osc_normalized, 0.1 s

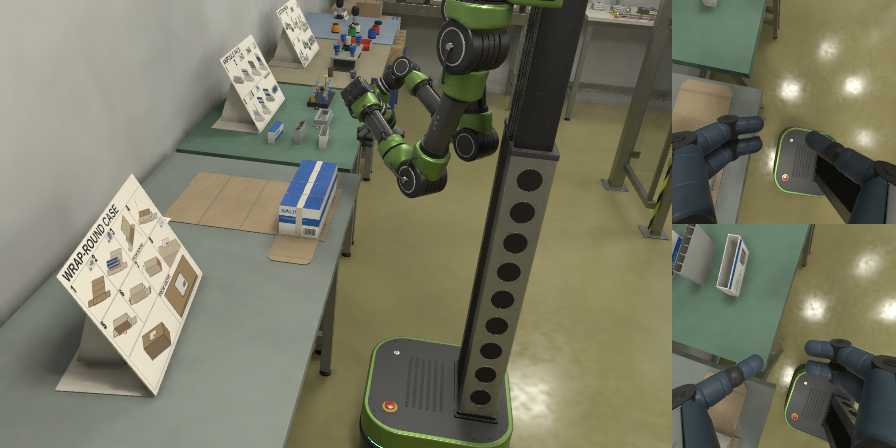R 349 -415 147, 19 -34 -92, -92 -39 -5, 40, tips 0 -29 130, 12 28 130, -12 28 131. L 292 -221 147, 1 -48 -88, -99 -10 4, 40, tips 0 29 129, 12 -28 131, -12 -28 131. Base. Camera 163 1673 908, 11 -87 -49, -98 -16 6

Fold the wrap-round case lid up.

[0.117, 0.081, -0.025, 0.035, 0.022, 0.097, 0.37, 0.000, 0.000, 0.000, 0.000, 0.000, 0.000, 0.000, 0.000, 0.000, 0.125, 0.055, -0.001, 0.016, 0.026, 0.070, 0.37, 0.000, 0.000, 0.000, 0.000, 0.000, 0.000, 0.000, 0.000, 0.000, 0.000, 0.000, 0.000]
